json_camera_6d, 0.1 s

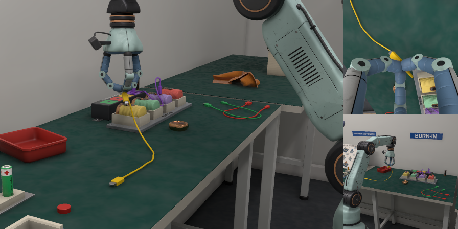R -115 -55 1156, 0 99 15, -37 -14 92, 0, tips 0 -5 132, 8 4 134, -8 4 134. Base. Camera 381, 3 -97 -26
{"arm": {"position": [-0.115, -0.055, 1.156], "rotation": [-0.929, 0.058, -0.366, -0.371, -0.141, 0.918], "gripper": 0.000, "thumb": [0.000, -0.005, 0.132], "index": [0.008, 0.004, 0.134], "middle": [-0.008, 0.004, 0.134]}, "base": [0.000, 0.000, 0.000]}

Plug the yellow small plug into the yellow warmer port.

{"arm": {"position": [-0.113, -0.063, 1.174], "rotation": [-0.876, 0.087, -0.474, -0.481, -0.243, 0.843], "gripper": 0.024, "thumb": [0.000, 0.015, 0.113], "index": [-0.020, -0.011, 0.102], "middle": [0.020, -0.012, 0.102]}, "base": [0.000, 0.000, 0.000]}
